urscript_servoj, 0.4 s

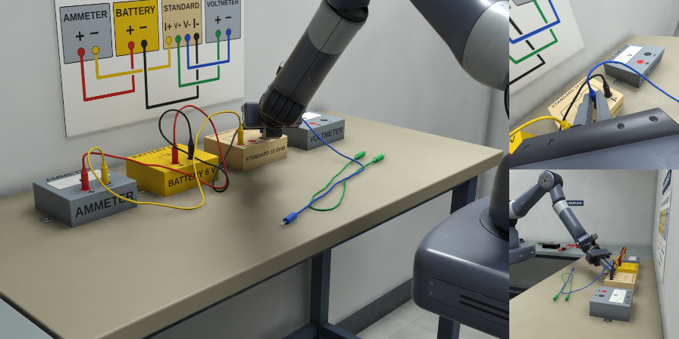R joints 8 65 77 -128 36 -32, 713 -200 83, 71 -57 -42, -63 -78 0, 10. Torso joints 528. Camera -202 862 472, 63 -71 -33, -75 -66 1
servoj([0.1470, 1.1389, 1.3429, -2.2339, 0.6231, -0.5618])
rq_move(231)
set_torso([0.528])

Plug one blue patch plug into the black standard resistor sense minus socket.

servoj([0.1476, 1.1750, 1.3279, -2.2534, 0.6350, -0.5379])
rq_move(255)
